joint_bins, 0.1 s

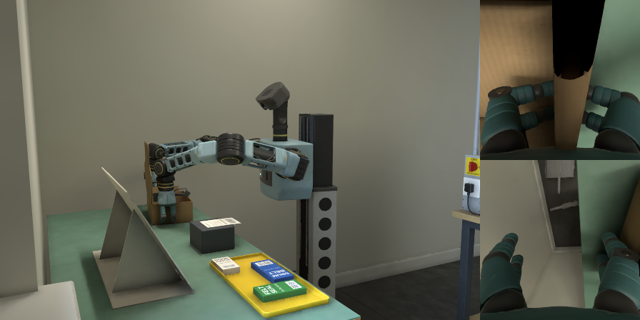R joints 96 40 -95 75 -95 95 120, 568 -286 27, 1 -20 -98, -7 98 -20, 112, tips 18 -66 131, 19 66 131, -19 66 131, -19 -66 131. L joints 111 22 -121 80 -66 71 144, 535 106 0, 0 -2 -100, -8 100 -2, 3, tips 19 13 107, 19 -6 107, -19 -6 107, -19 13 107. Torso joints 536. Base. Camera 589 1737 456, -20 -97 -13, -98 21 -1

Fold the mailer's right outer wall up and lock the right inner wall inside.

128 129 130 128 130 127 127 255 128 128 128 128 128 128 128 128 128 128 128 128 128 128 128 128 128 128 128 0 128 128 128 128 128 128 128 128 128 128 128 128 128 128 128 128
